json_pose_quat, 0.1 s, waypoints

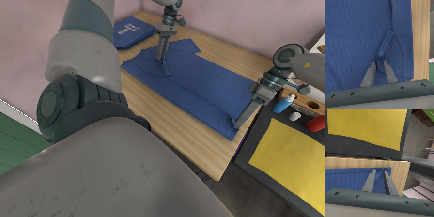R 497 83 35, -47 -10 -88, -86 -18 48, 30. L 504 609 35, -34 -7 -94, -92 -19 35, 30. Base. Head 53 56. Camera 99 60 520, 34 45 -83, 79 -61 0
{"right": {"position": [0.497, 0.083, 0.035], "rotation": [0.193, 0.753, -0.610, -0.155], "gripper": 0.030}, "left": {"position": [0.504, 0.609, 0.035], "rotation": [0.138, 0.764, -0.620, -0.112], "gripper": 0.030}, "base": [0.000, 0.000, 0.000], "head": [0.917, 0.971]}

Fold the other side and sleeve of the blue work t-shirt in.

{"right": {"position": [0.520, 0.088, 0.037], "rotation": [0.106, 0.770, -0.624, -0.087]}, "left": {"position": [0.528, 0.613, 0.037], "rotation": [0.075, 0.773, -0.627, -0.061]}}
